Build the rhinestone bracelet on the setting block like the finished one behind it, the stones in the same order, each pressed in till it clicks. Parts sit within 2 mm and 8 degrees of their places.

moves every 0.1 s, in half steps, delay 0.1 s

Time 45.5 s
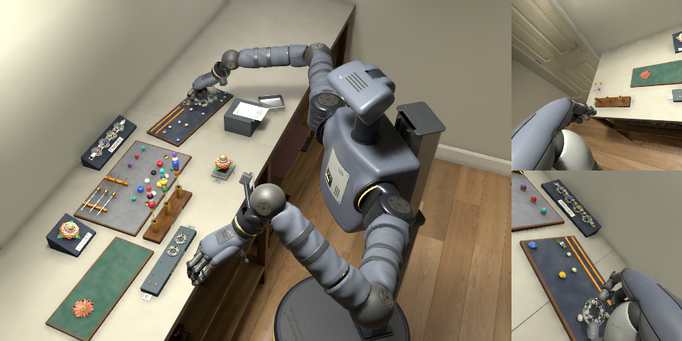C544 R452839691496600501400496507020t517522607i517570608m506545563r490543556l478541551e557782684 L482764444500600500596500528096t515512623i521394624m504394625r487393622l472396602e562762417

R498442410e496496500
R500446409e489496501
R504446407e482496500
R505448406e478500500
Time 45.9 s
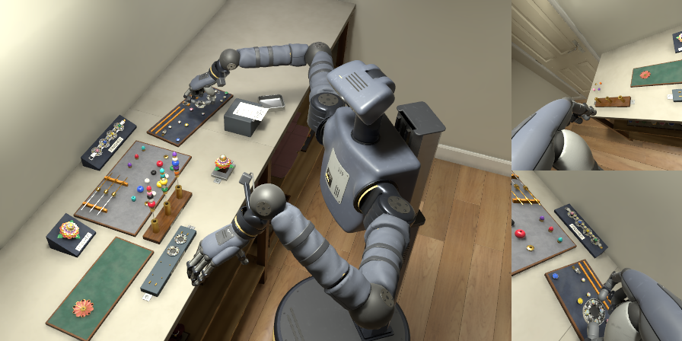C544 R452826671496600501400496507020t517522607i517570608m506545563r490543556l478541551e557781684 L482764444500600500596500528096t515512623i521394624m504394625r487393622l472396602e562762417

R508448407499502498500e469498500
R510450406e463500498
R510454406
R511456404
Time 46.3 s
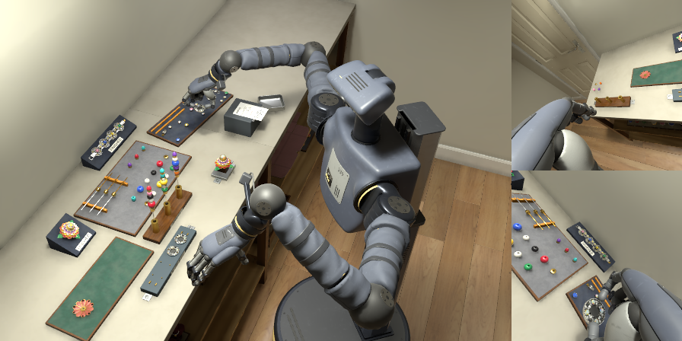C544 R454814650497600501400497508020t517522607i517570608m506545563r490543556l478541551e551781684 L482764444500600500596500528096t515512623i521394624m504394625r487393622l472396602e562762417

R513458403500502500500
R514462402
R513466400
R513472398499502498500
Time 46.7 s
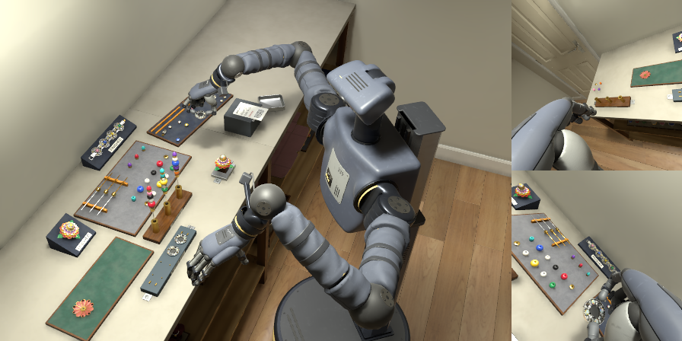C544 R457805629496600501401496510020t517522607i517570608m506545563r490543556l478541551e538779682 L482764444500600500596500528096t515512623i521394624m504394625r487393622l472396602e562762417

R512480396
R508488394500502500500
R504496394500504500500e399480444
R502506394e404476436
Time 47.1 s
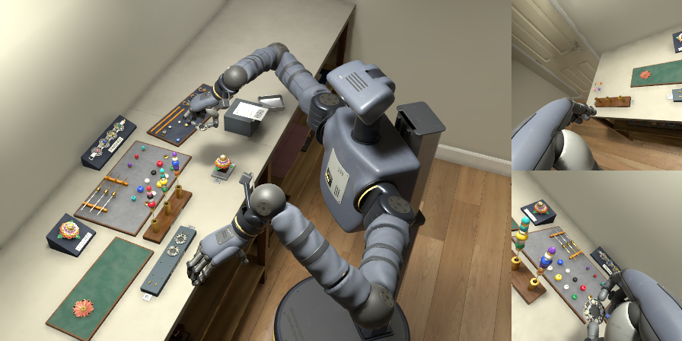C544 R459800606496600501401496511020t517522607i517570608m506545563r490543556l478541551e517776674 L482764444500600500596500528096t515512623i521394624m504394625r487393622l472396602e562762417

R500512395499502498500
R497522397497504499500
R492528397498504501500
R488534399500504500500
